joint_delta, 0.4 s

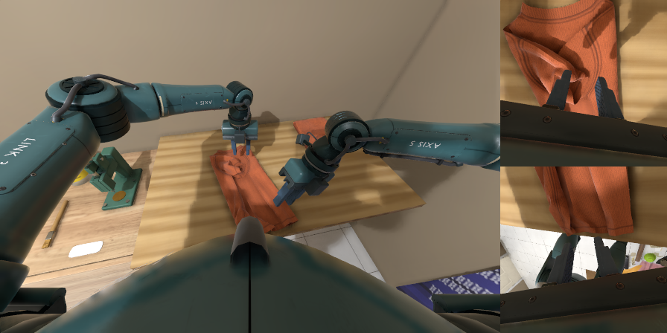R joints 86 51 -92 127 -80 66 -128, 320 -87 907, -15 40 -90, 32 -84 -43, 31. L joints 92 9 -105 65 -83 76 -126, 550 31 859, 2 1 -100, -1 -100 -1, 36. Torso joints 353. Base. Head 0 49. Camera 107 0 1278, 66 0 -75, 0 -100 0

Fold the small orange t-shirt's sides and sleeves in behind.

L490491501483504503471500 B500500500
